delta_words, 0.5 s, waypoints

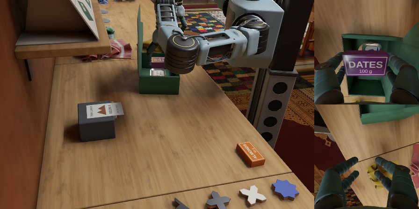R 97 454 1383, 0 100 0, -100 0 10, 37, tips 19 -26 131, 19 27 131, -19 26 131, -19 -27 131. L 35 474 1080, 1 100 -1, -100 1 -6, 91, tips 19 51 131, 19 -56 131, -19 -56 131, -19 51 131. Base. Camera 1396, 2 53 85, 100 -3 0

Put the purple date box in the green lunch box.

R away 1 tipaway 0 open 1t500499500i500500500m500500500r500500500 L left 6 down 2 away 125 cw 2 tipleft 1 close 15t500496500i500506501m500505501r500494501 B500500500
